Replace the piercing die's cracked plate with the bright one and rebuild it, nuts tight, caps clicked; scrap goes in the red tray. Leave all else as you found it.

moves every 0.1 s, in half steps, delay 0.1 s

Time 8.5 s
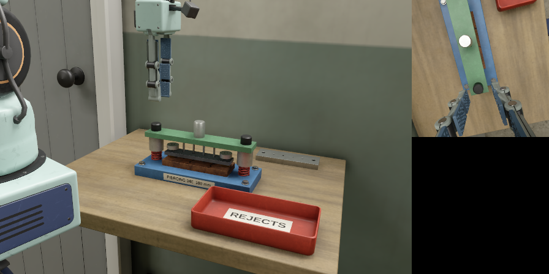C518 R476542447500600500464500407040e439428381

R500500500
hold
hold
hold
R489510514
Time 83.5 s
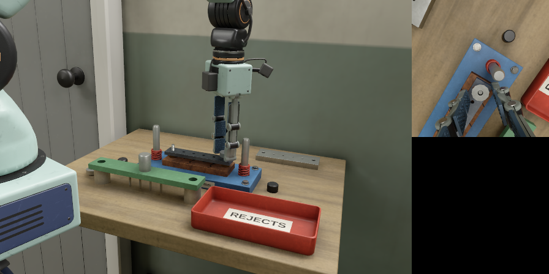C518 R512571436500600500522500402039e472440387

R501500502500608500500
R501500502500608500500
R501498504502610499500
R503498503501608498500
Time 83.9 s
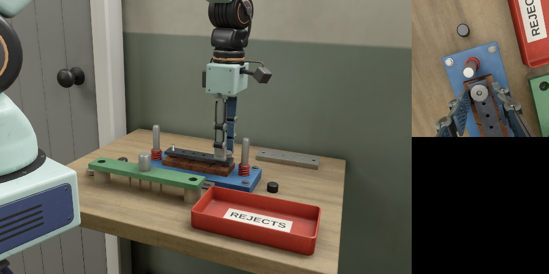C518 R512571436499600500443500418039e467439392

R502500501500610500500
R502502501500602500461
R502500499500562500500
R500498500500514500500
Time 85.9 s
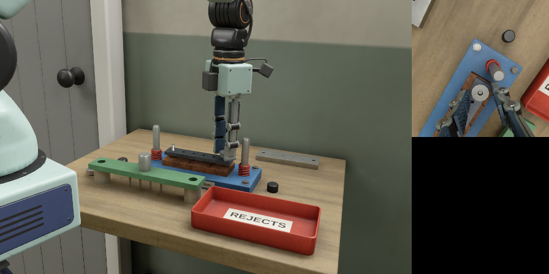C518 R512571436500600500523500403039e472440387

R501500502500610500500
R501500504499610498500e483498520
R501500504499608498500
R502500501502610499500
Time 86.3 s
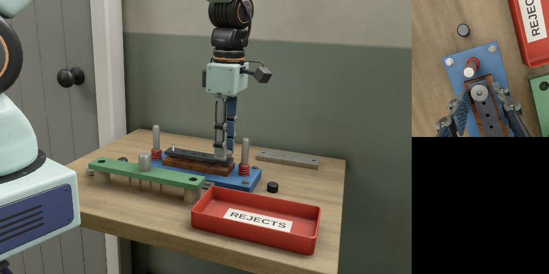C518 R512571436500600500443500418039e468440391

R502500501502610499500
R502498501500602500461
R501500502500564500500
R500500500
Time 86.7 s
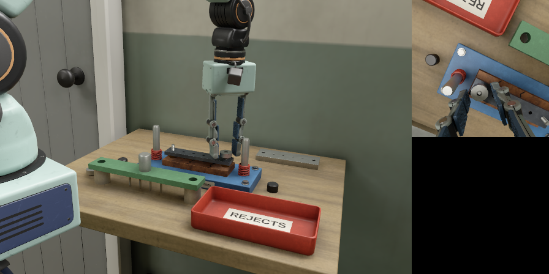C518 R513570437500600500402500481034e464440396

R499500498500502500500
hold
hold
hold
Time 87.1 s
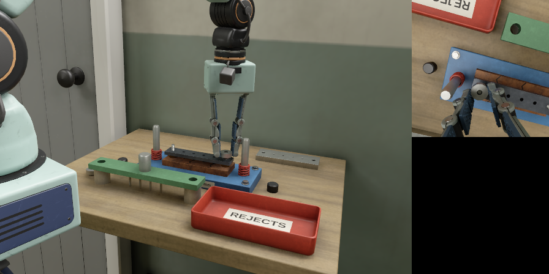C518 R513571437500600500401500484026e464440396

hold
R497500497498454501500
R497500497498408501500
R497500497500390500500
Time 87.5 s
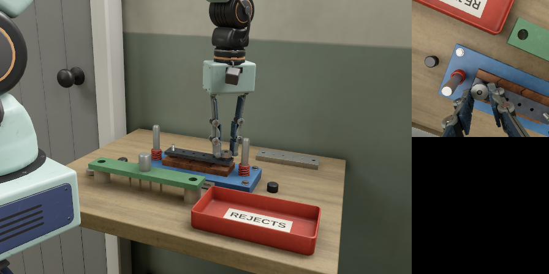C518 R512571437500600500412500452026e465440394

R497500497500390500500
R497500497498390501500
R499500496498390501500e525502474
R499500498498390501500
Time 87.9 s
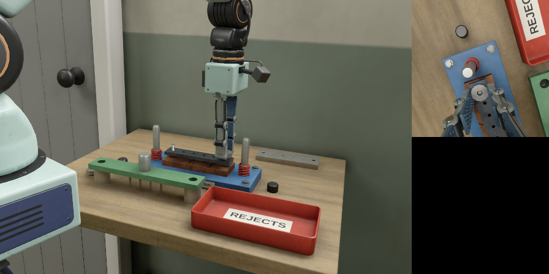C518 R512571436501600500477500403025e470439388

R499500498499392502500
R499500498499392502500
R501500498498400501500
R500500500500438500500
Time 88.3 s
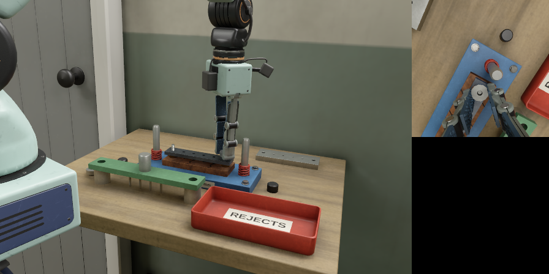C518 R512570435500600500554500416025e474440383

R500500500500486500514
R499500502500542500500
R499500502500588500500
R499500502500606500500
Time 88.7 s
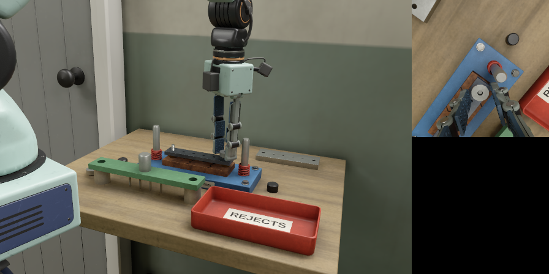C518 R512571436500600500533500405039e473440385

R501500502500610500500
R501500504500610500500e485498519
R501500504500608500500
R502500501500608500500
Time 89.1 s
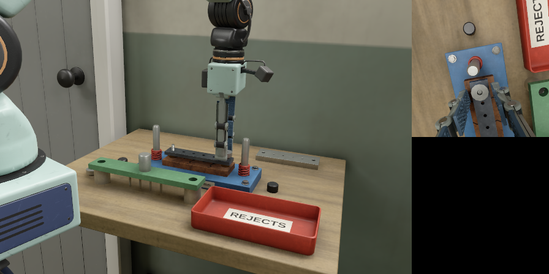C518 R512571436500600500452500412039e469440390

R502500501501610498500
R502500501501610498500
R502498501500600500461
R502498501500562500500
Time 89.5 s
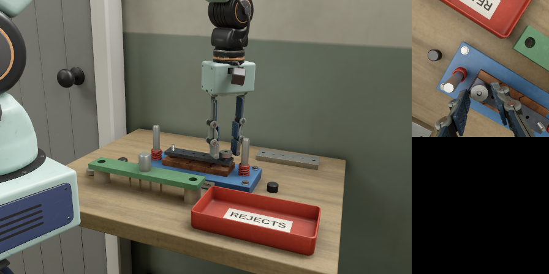C518 R513570437500600500403500475039e464440395

R500500500500514500500
R498500499500456500500
R498500499500412500500
R497500497498394501500
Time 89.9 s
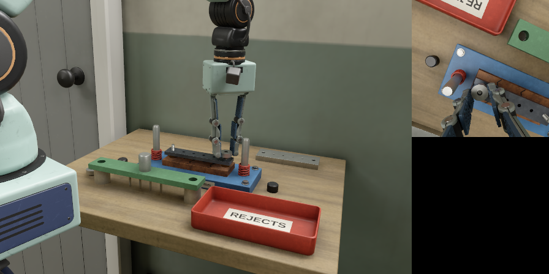C518 R513570437500600500412500452027e465439394

R497500497498390501500e523500472
R497500497498390501500
R499500496499392502500
R499500498499392502500
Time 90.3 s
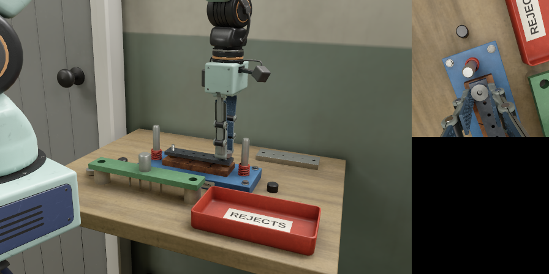C518 R512570436500600500477500403027e470439388

R499500498498392501500
R501502498498392501500
R501502498498398501500
R500502500498436501500
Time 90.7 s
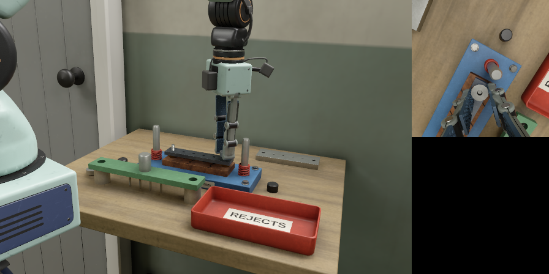C518 R512570435500600500554500416027e474440384

R500502500500484500512
R499502502500542500500
R499500502500588500500e487498519
R499498504499606498500
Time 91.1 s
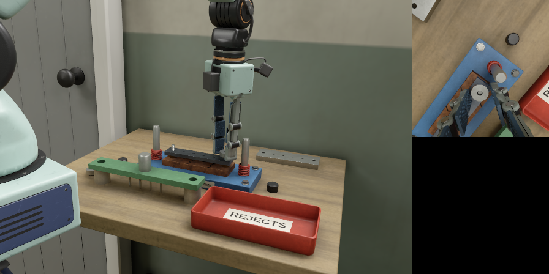C518 R512570436500600500533500406039e473440385

R501500502499610498500
R501500502500610500500
R501500504500610500500
R501500504502610499500
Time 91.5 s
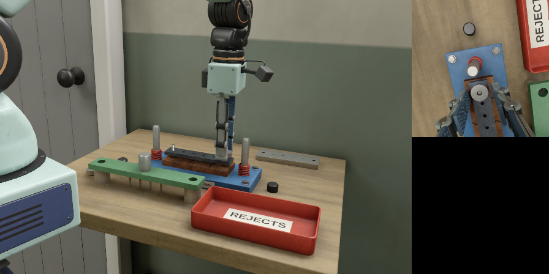C518 R512570436500600500452500412039e468439391

R501500502502610499500e484500517
R502498499500610500500
R504500501500600500461
R501500502500562500500
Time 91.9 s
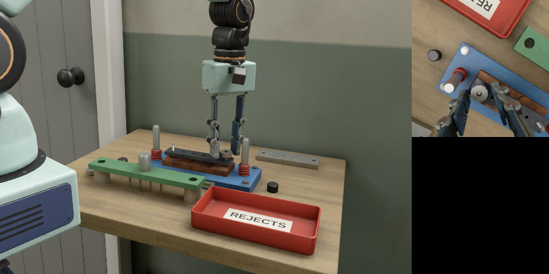C518 R513570437500600500403500475037e464440395

R500500500500516500500
R498500499500458500500
R497500497500412500500
R497500497498392501500
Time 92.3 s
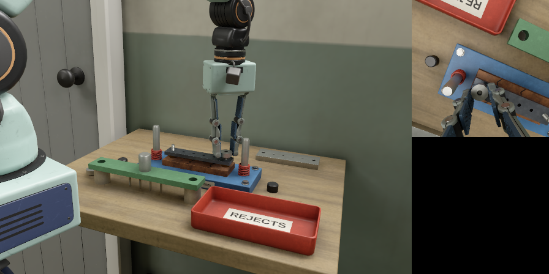C518 R513570437500600500412500453027e465439394

R497500497498390501500
R499500496500390500500
R499500496500392500500e525502472
R499500498498392501500
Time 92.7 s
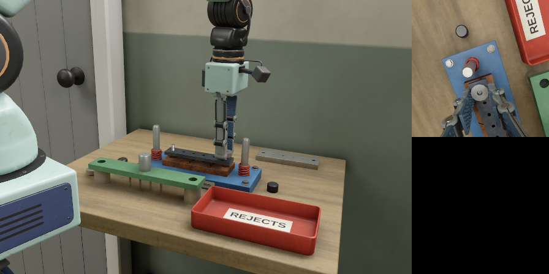C518 R512570436500600500476500403026e470439389

R501500498498390501500
R501500498498390501500
R501500498498398501500
R502500499498438501500
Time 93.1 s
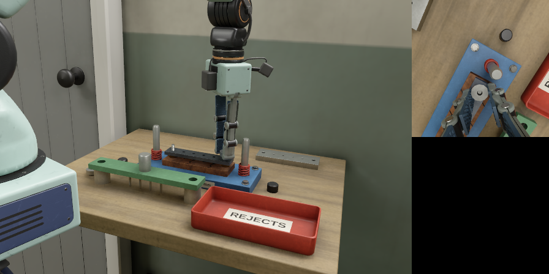C518 R512570435500600500555500417026e474440383

R501500502500486500513
R499500502500542500500
R499500502500588500500
R499500502500608500500
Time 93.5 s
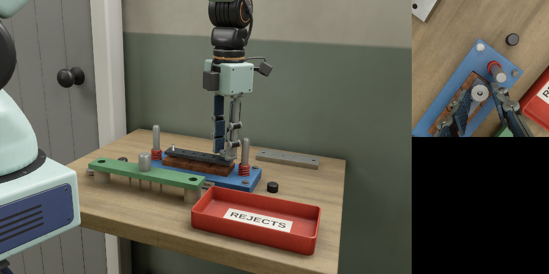C518 R512570436500600500532500405040e473440385

R499500502500608500500
R501500502500608500500e482498518
R501500504500610500500
R502500501502610499500
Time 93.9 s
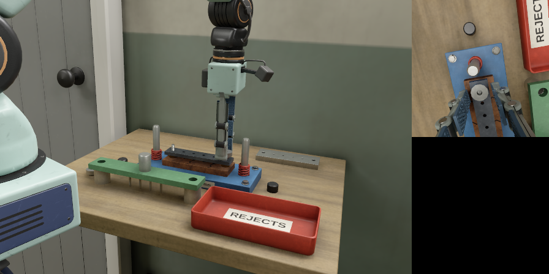C518 R512570436499600500452500412040e469440390

R502500501499610498500
R502500501499610498500
R501500502500600500461
R500500500500562500500
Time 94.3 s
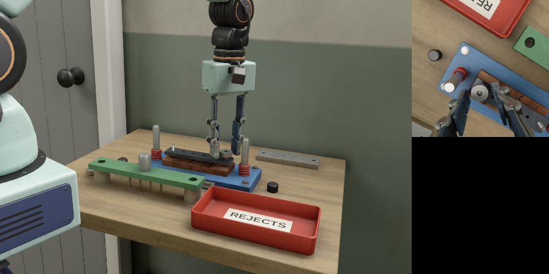C518 R513570437500600500403500475037e464440395

R502498499500522500500
hold
hold
hold
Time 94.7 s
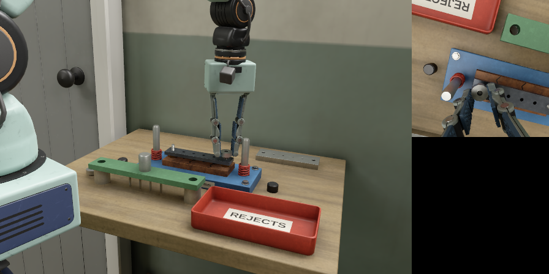C518 R513570437500600500401500485025e463440396

R498500499500452500500
R496500499500406500500e520496475
R496500499500392500500
R498500499500392500500
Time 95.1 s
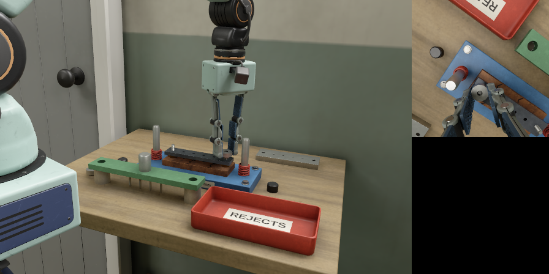C518 R512570436500600500424500435025e467439392

R498500499500390500500
R498500499500390500500
R499500498498390501500
R499500498498392501500
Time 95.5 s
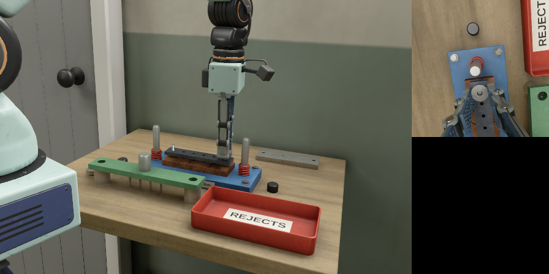C518 R512570436500600500497500400025e471439387

R499500498498392501500
R499500498498398501500e526506475
R500500500498436501500
R500500500500486500514
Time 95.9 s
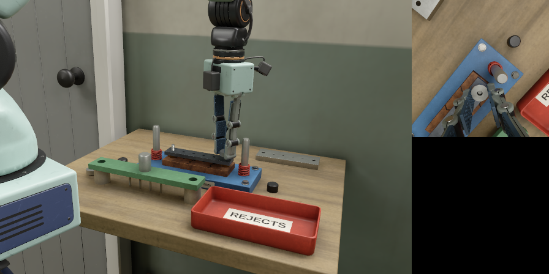C518 R512570435500600500561500421025e475440383

R499500502500542500500
R499500502500588500500
R499500502500606500500
R501500502500610500500
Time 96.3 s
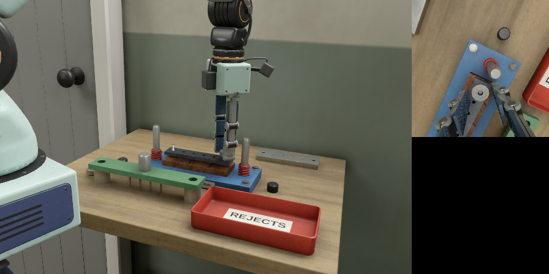C518 R512570436500600500512500401039e472439386

R501500502500610500500
R501500504500610500500
R503500503502608499500
R502500501502608499500
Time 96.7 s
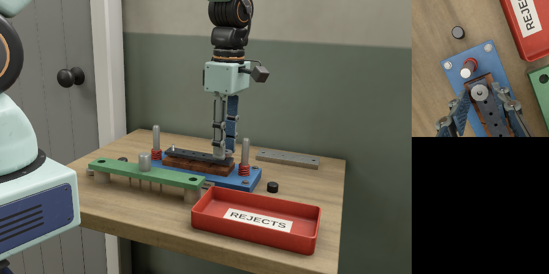C518 R512570436500600500434500425039e467439392

R502500499500608500500e482500518
R502500501500602500461
R502500501500564500500
R500498500499512498500
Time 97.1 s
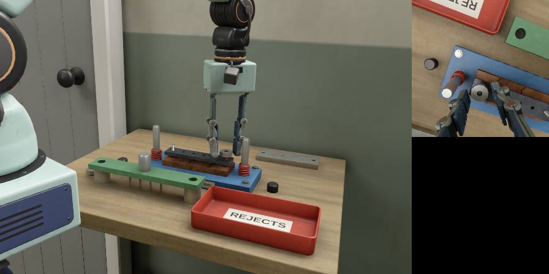C518 R513570437500600500401500483032e464440395

R498500499499456498500
R497500497498412501500
R497500497498394501500
R497500497500390500500
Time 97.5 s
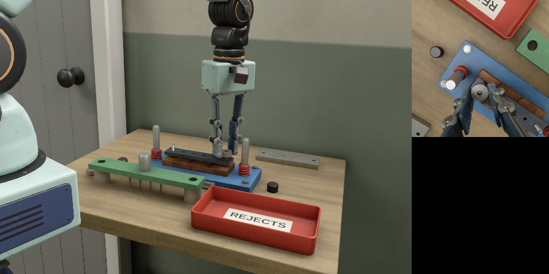C518 R512570437500600500424500435027e466439393

R499500496498390501500e525500472
R499500496498390501500
R499500496499390502500
R501500498499392502500
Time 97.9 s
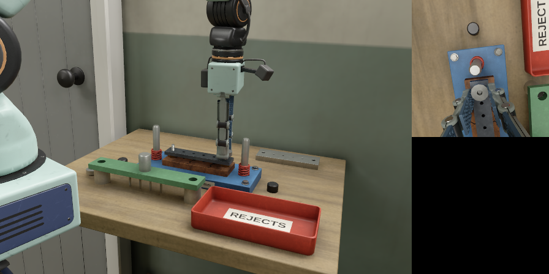C518 R512570436500600500498500400027e471439387

R501500498498392501500
R502500499498398501500
R502500499498438501500
R501500502499486498512
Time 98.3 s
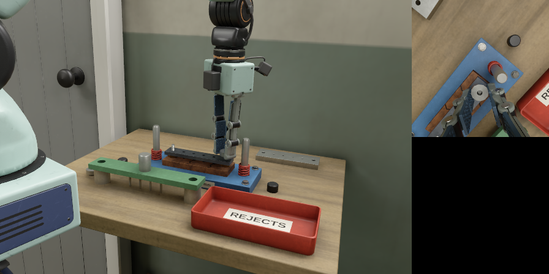C518 R512570435499600500561500421027e475440383

R499500502499542498500
R499500502500588500500
R499500502500606500500
R501500502500608500500
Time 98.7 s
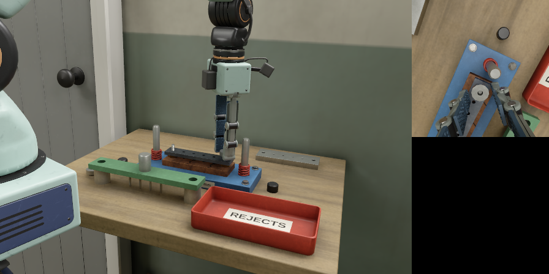C518 R512570436500600500512500401039e471440387

R501500502502608499500e482498518
R501500502502610499500
R501500502500608500500
R501500504500610500500
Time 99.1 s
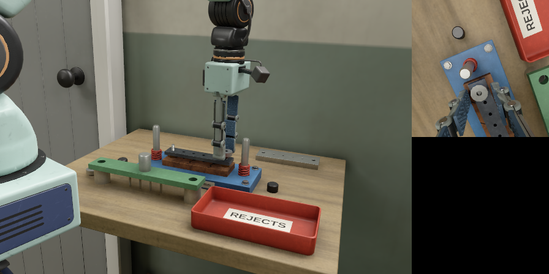C518 R512570436500600500435500424039e467439391

R502500501500610500500
R502500501499602498461
R502500501499562498500
R500498500500514500500
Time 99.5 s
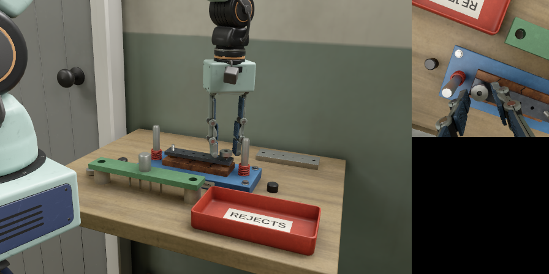C518 R513570437500600500401500483031e463440396

R499498498500458500500e514498483
R497500497500412500500
R497500497500392500500
R498500499498388501500
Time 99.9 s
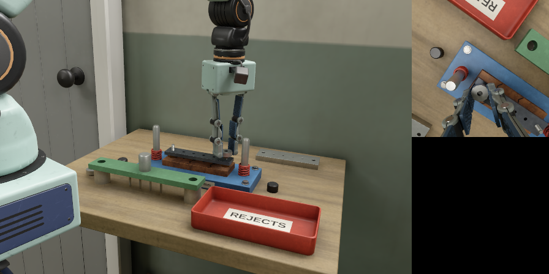C518 R512570436500600500424500435025e466439392

R498500499498390501500
R498500499498392501500
R498500499498392501500
R499500498498390501500
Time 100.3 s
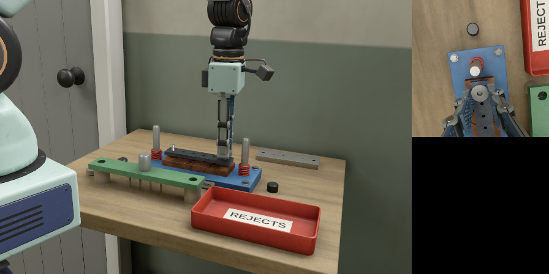C518 R512570436501600500498500400025e470439387

R499500498499392502500
R499500498498398501500e526506475
R500500500498436501500
R498500501498486501514
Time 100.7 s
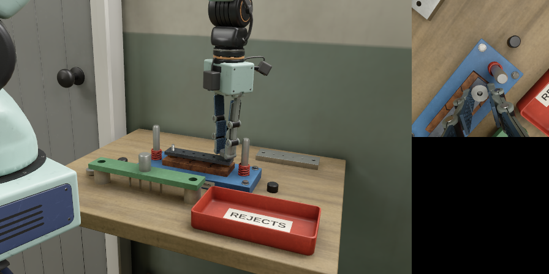C518 R512570435500600500561500421025e475440383

R498500501500544500500
R499500502500588500500
R499500502500606500500
R501500502500608500500
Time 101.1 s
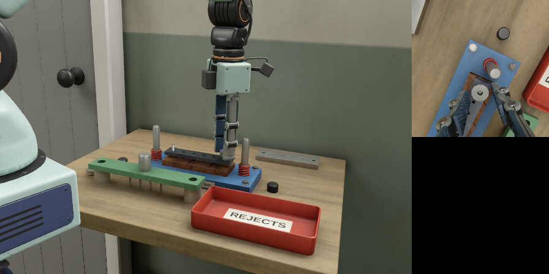C518 R512570436500600500512500401039e472440386

R501498502502608499500
R501498504502610499500
R501500502500610500500
R502502501500608500500
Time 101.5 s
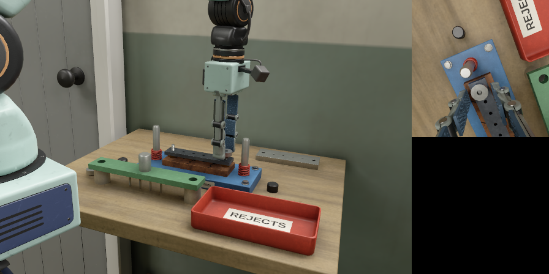C518 R512570436500600500434500424039e467439392

R502500501500608500500e485502519
R502500501499600498461
R502500499499564498500
R500500500500522500500
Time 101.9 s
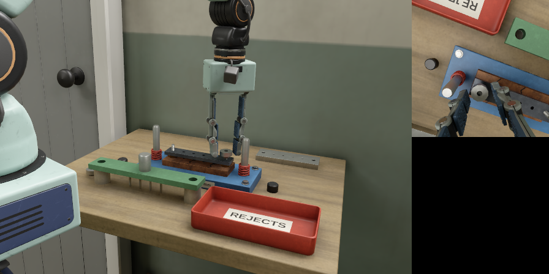C518 R513570437500600500401500483033e463440396

hold
hold
hold
hold
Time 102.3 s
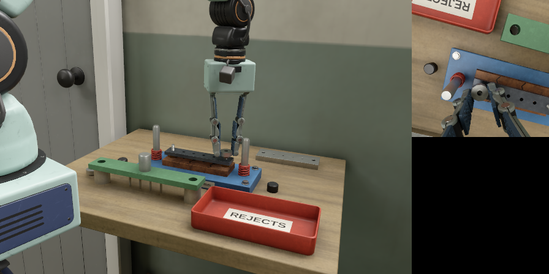C518 R513570437500600500401500485027e464440396

R498500499500452500500
R498500499500406500500
R497500497498392501500
R497500497498392501500
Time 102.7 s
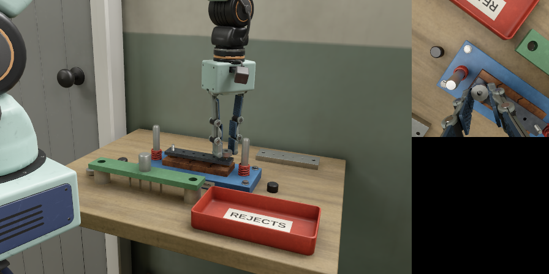C518 R512570436500600500424500435027e466439392

R497500497498390501500
R499500496499392502500e525502474
R499500498499392502500
R499500498500390500500
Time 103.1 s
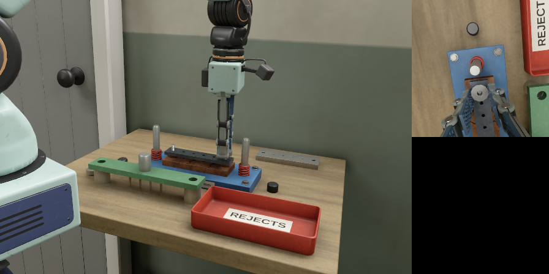C518 R512570436500600500498500400027e471439387

R501500498500392500500
R501500498498400501500
R502496499500438500500
R500494500500478500500
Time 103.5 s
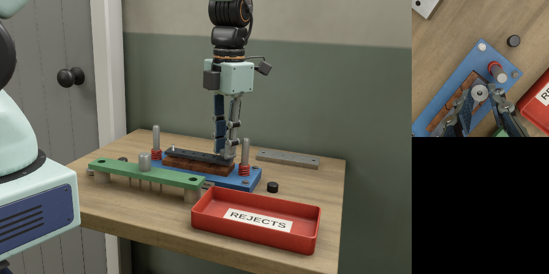C518 R512570435500600500561500421027e474440383

hold
R501498502
hold
hold
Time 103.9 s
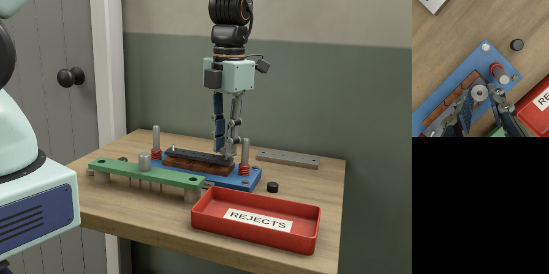C518 R512569435500600500562500422027e474440383

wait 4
R500502500
hold
R500500500
hold
R500496500
R500490500
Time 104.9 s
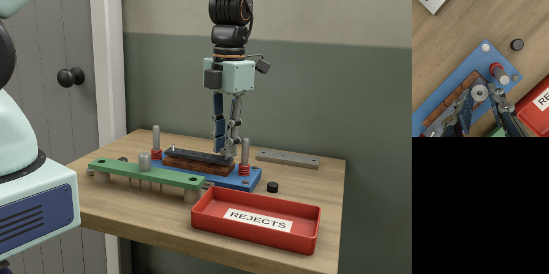C518 R512569435500600500562500422027e474440383

R500482500
R500476500
R502480491500506500500
R502488479500518500500
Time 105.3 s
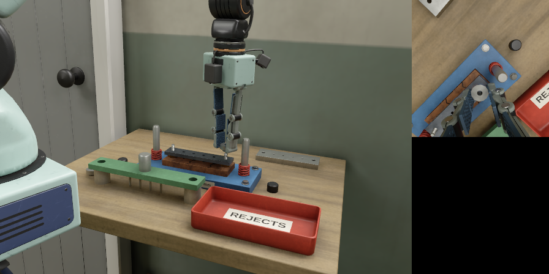C518 R512565435500600500562500421027e472438381

R506498463500526500500
R513508452500532500500
R520514448500536500500
R524518449500536500500
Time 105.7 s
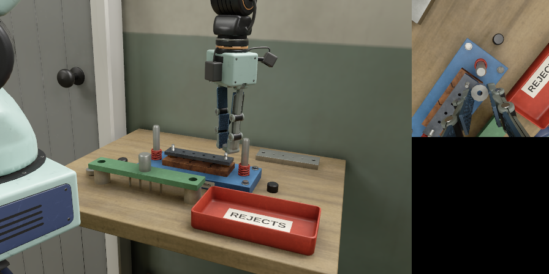C518 R514565427500600500544500410027e470436378

R530520453500536500500e517506488
R533522459500536500500
R540522465500536500500
R542524473500536500500
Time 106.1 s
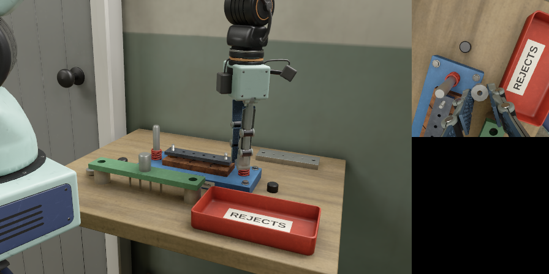C518 R521570417500600500517500401027e475438377

R546526478499536498500
R549526481499536498500
R549526489499534498500
R549530496500536500500
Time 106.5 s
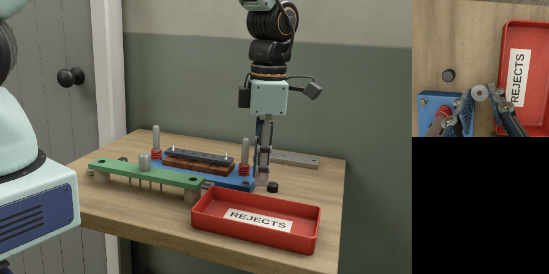C518 R532576412500600500489500401027e482443379

R540530501500534500500
R529528500499530498500
R515526502499520498500
R506524500
